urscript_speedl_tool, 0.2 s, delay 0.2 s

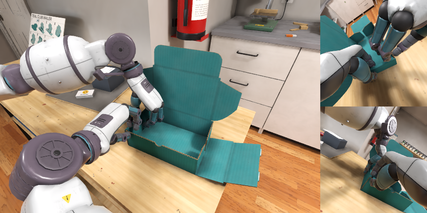R -106 360 346, 22 86 46, 39 -51 76, 11, tips 22 45 152, 30 78 153, 6 76 153. L -72 403 434, -23 97 11, -88 -25 40, 5, tips 21 -46 152, 30 -70 152, 6 -72 153. Base. Camera 441, -2 62 79, 100 3 0

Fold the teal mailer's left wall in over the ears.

speedl(in_tool([-0.101, 0.034, -0.112, 0.21, 0.13, -0.23]), a=5) # right
rq_move(235) # right
set_thumb([0.000, 0.000, 0.000]) # right
set_index([0.000, 0.000, 0.000]) # right
set_middle([0.000, 0.000, 0.000]) # right
speedl(in_tool([0.000, 0.000, 0.000, 0.00, 0.00, 0.00]), a=5) # left
rq_move(255) # left
set_thumb([0.000, 0.000, 0.000]) # left
set_index([0.000, 0.000, 0.000]) # left
set_middle([-0.002, 0.005, -0.004]) # left
set_base([0.000, 0.000, 0.00])
